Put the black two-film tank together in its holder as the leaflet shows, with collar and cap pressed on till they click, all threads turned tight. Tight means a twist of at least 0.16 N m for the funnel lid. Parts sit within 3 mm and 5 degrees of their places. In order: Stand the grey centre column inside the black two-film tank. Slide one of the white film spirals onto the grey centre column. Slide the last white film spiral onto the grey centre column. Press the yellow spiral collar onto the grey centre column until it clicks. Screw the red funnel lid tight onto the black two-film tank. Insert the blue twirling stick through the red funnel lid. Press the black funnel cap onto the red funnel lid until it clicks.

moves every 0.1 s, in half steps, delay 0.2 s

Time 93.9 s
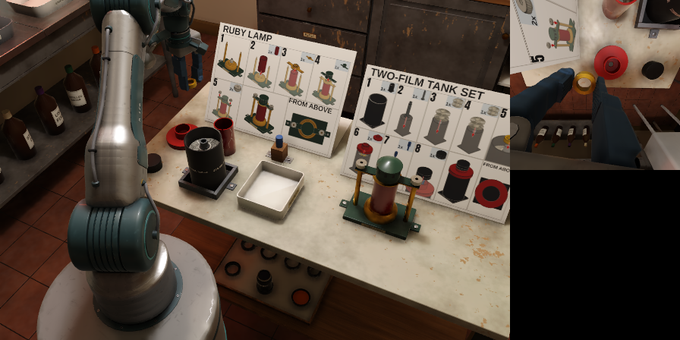C544 R446697537498600498433497426034e442591453

R523472389
R523472389
R523472389
R523474389
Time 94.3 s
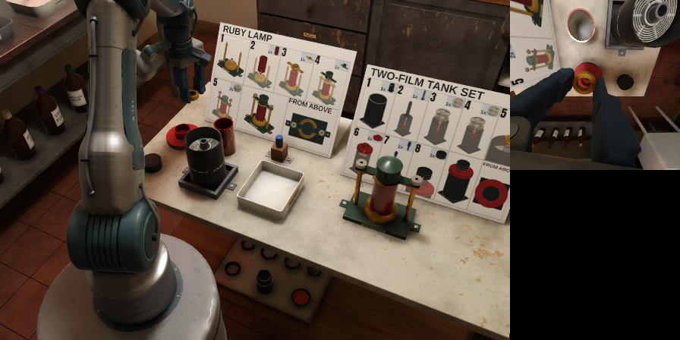C544 R450692517497600498432497426034e444579440

R522478390
R520498404
R517518421
R510532451
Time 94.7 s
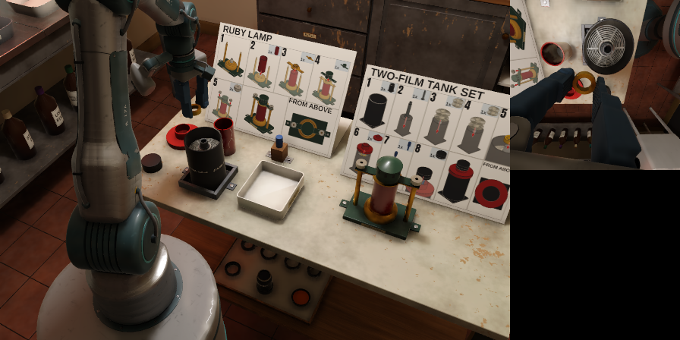C544 R454688493497600498432497426034e445567419

R505532476
R501522491
hold
hold
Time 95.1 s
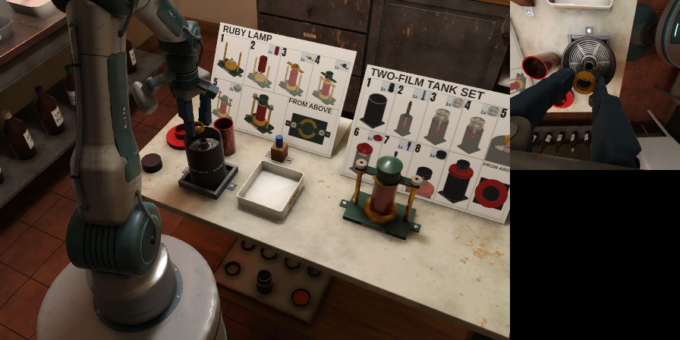C544 R456695486497600497432496426034e445567419

hold
hold
R509502491502502501500
R516508482
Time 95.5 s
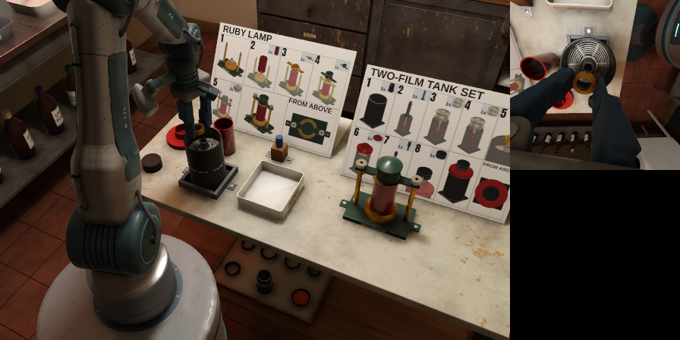C544 R456695486497600497432496426034e445567419

R518512478
R513514482501500498500
R506516492
R502518497
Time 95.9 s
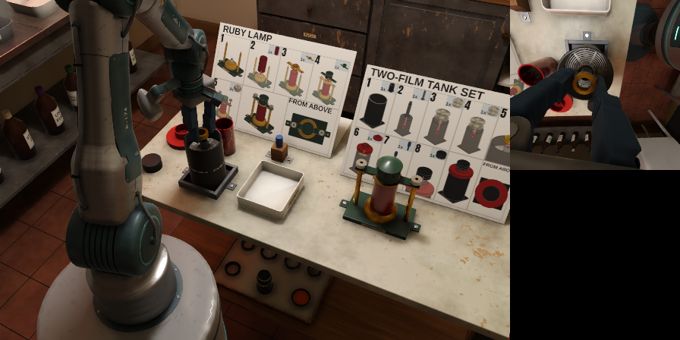C544 R459698483497600498432496427034e447567418

R501518498
R500516497
R500518497
R500522497
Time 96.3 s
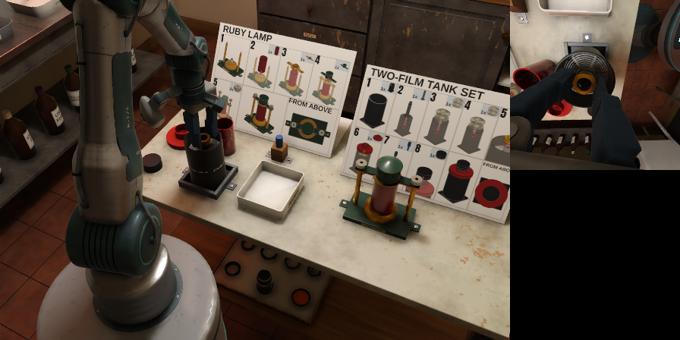C544 R459702483498600498432497427034e447568421

R500526497
R501522498
R500520497
hold
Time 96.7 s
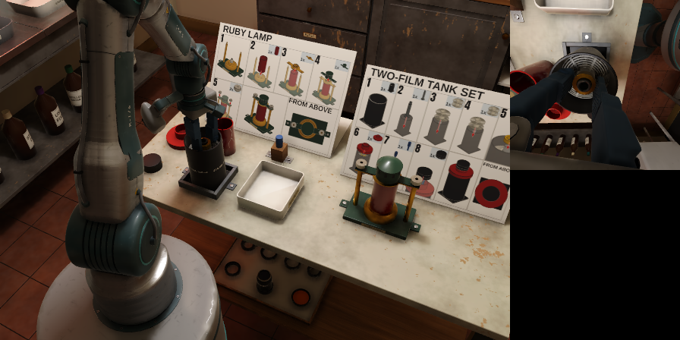C544 R459705483498600499432498427035e448569423

hold
hold
R499510494
R499504494
R499498494
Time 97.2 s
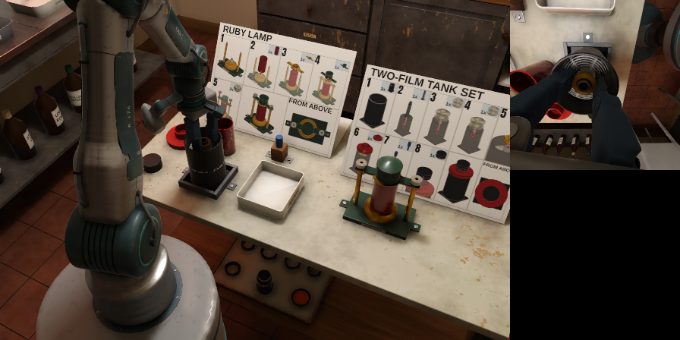C544 R459705483498600499432498427034e448569424

R499494494499500502510
R499494494499500502503
hold
R500496497
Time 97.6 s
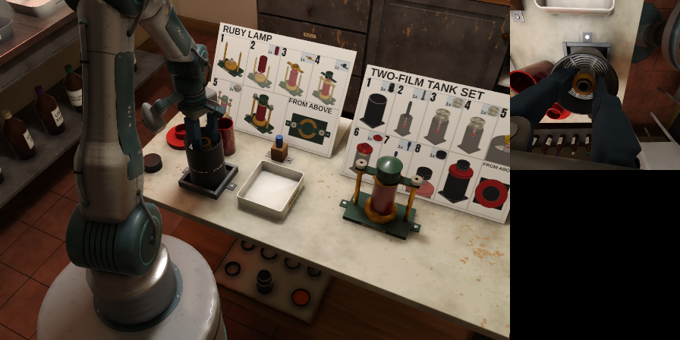C544 R459705483498600499432498427035e448569423

hold
hold
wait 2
R500484497
R498468496500500500528
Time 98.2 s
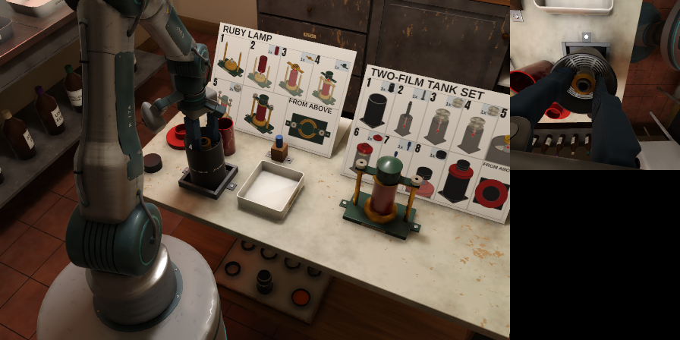C544 R459705483497600498432497427038e448569423

R498446496
R498434499
R492440514500498500500
R482458532500494500500
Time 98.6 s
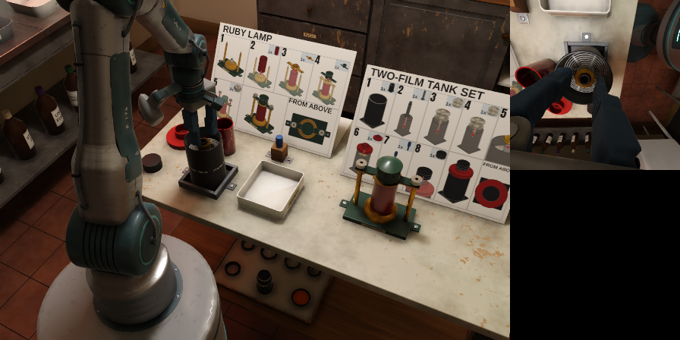C544 R459695483497600498432497427054e446566416

R467480560501492498500
R456498579501488498500
R450512590501486498500
R449520592503486500500
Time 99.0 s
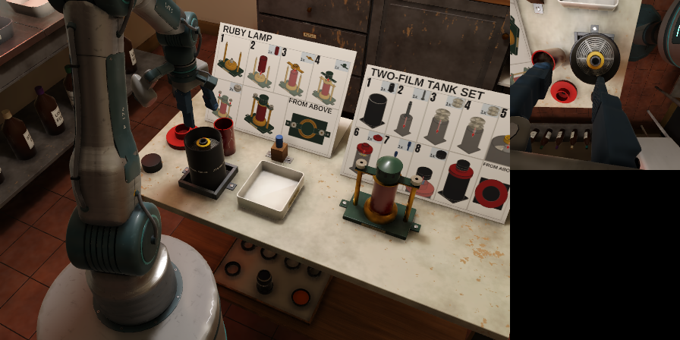C544 R454690492498600499435498424066e445566417

R450528590503488500500
R454540585503488500500
R459560574503490500500
R466576562504492501500
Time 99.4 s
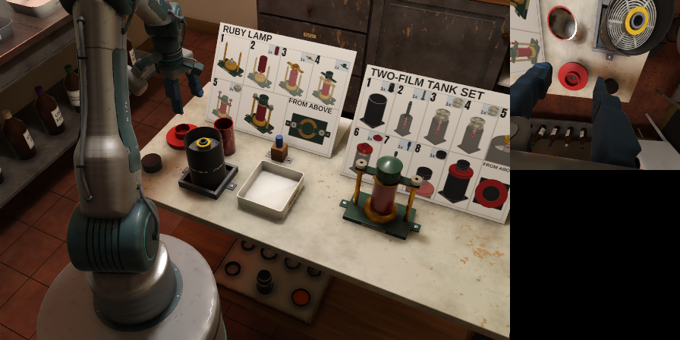C544 R444695511499600499443498418066e441574433

R478584541504494501500
R487584522
R494568508503498500500
R499546502
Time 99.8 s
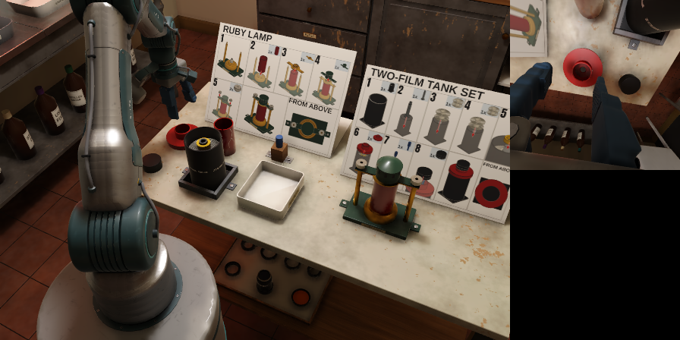C544 R437713524500600499448499415066e438588451

R501520498
R502504497502500501500
hold
hold
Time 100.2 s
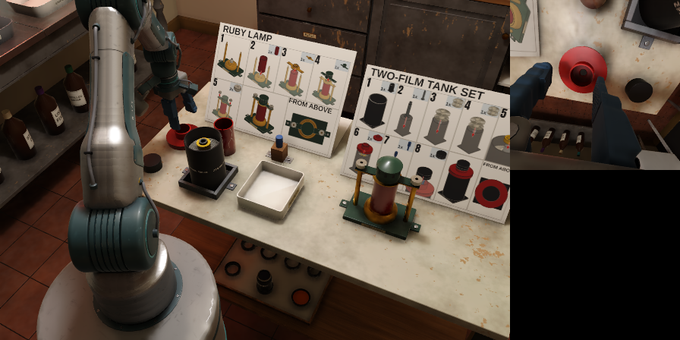C544 R437720525500600500448500415066e437592454

R500498497
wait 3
R498514499
R496530499
R497540498500498500500
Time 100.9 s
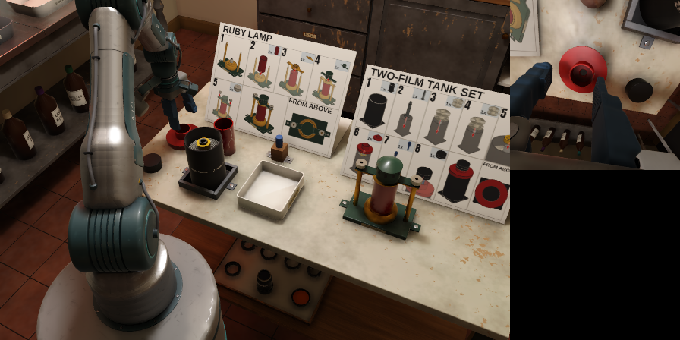C544 R437720524500600500448500415066e437591454

R498540499
R501532498
R501522498
R501508498
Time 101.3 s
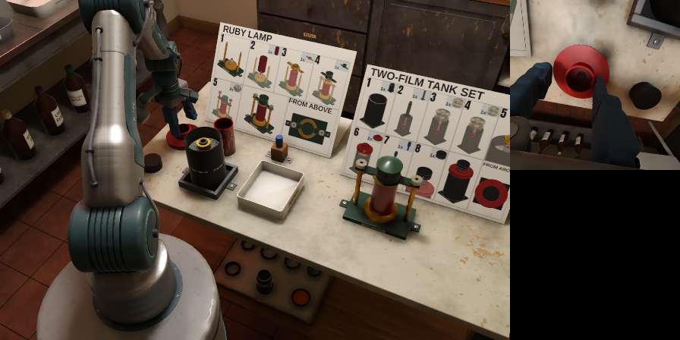C544 R436729525500600500449500414066e437597458

R501500498
hold
R501498498500500500460
R501498498500500500460
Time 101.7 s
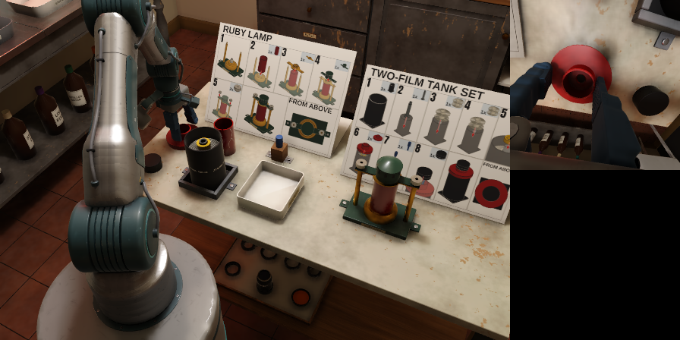C544 R436731525500600500449500414066e437598459

R500498497500500500460
hold
R501496496500500500460
R502496497500500500490
R501496498500500500490
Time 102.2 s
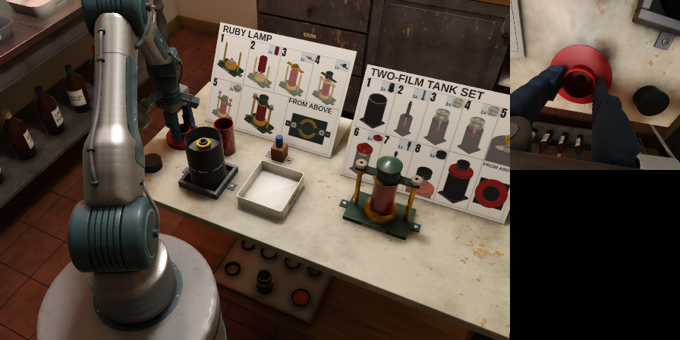C544 R436731525500600500449500414049e437598459

R501496498500500500490
hold
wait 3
R500478497
R501454496
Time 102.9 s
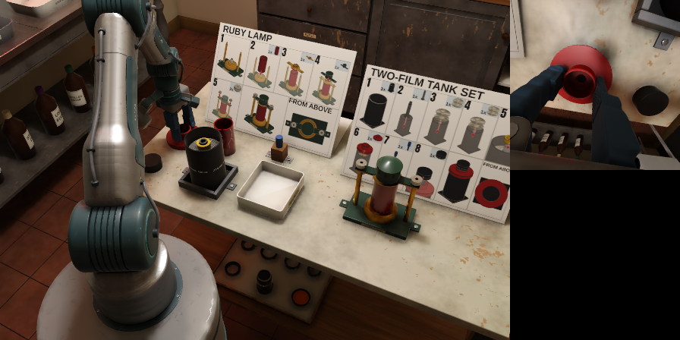C544 R436731525500600500449500414049e437598459

R503424492502496501500
R508406486500488500500
R516394477500478500500
R522394466500468500500
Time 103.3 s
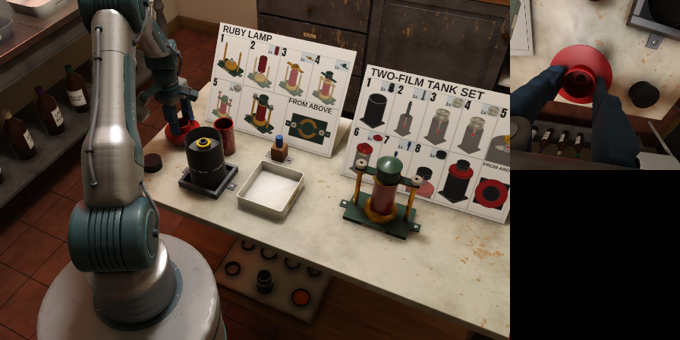C544 R437723525500600500450500414049e437593455

R529398452500456500500
R535406441498444499500
R542418431498434499500
R546428425497428500500
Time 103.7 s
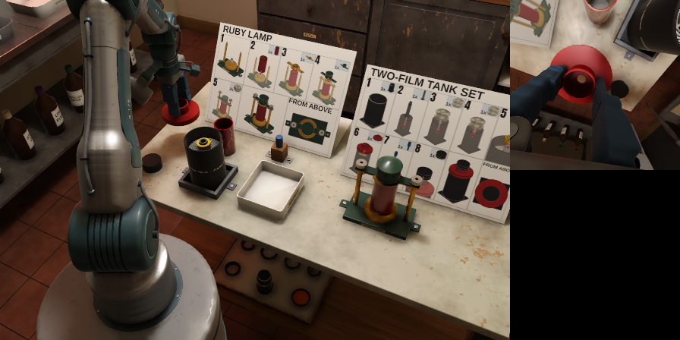C544 R442699517500600501476501403049e440577437

R549440422497424500500
R549450422498424499500
R549460422498424499500
R549468422500424500500
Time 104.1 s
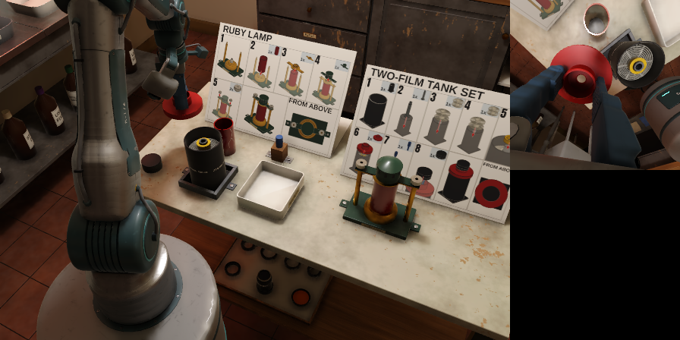C544 R451685501499600501528501404049e443567420

R547482423500424500500
R545498427500428497500
R537522438500442497500
R527542455498458499500
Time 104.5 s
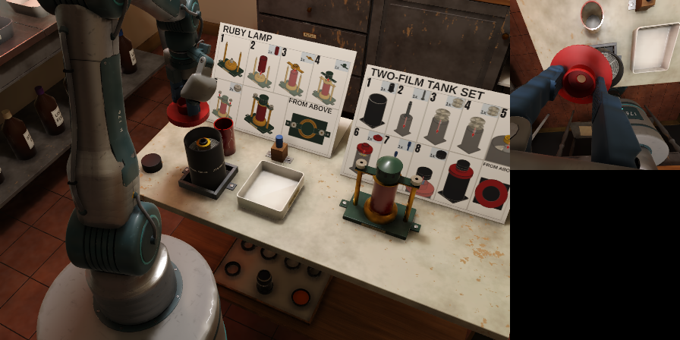C544 R460680486499600501574501433049e445562407

R516546474498476499500
R507540487500488500500
R500522493
hold
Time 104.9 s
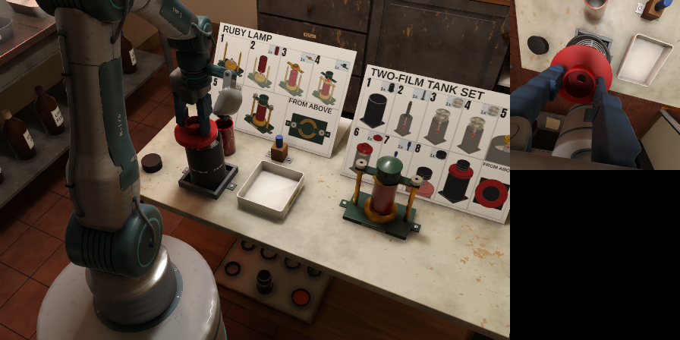C544 R465687478499600500589500454049e446563408

hold
hold
hold
R505500513
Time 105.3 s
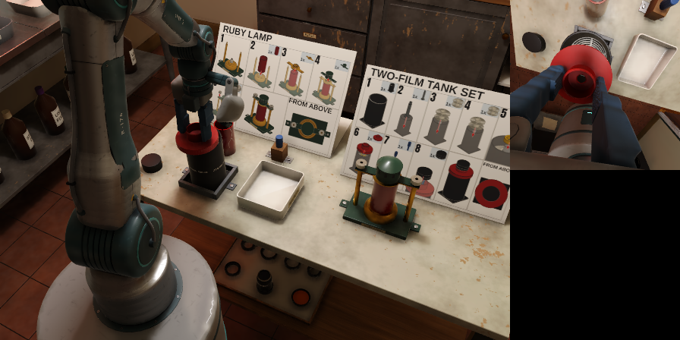C544 R465691477499600500590501455049e447563409

R510502527
R512506528498500499500
R509508521
R504510508
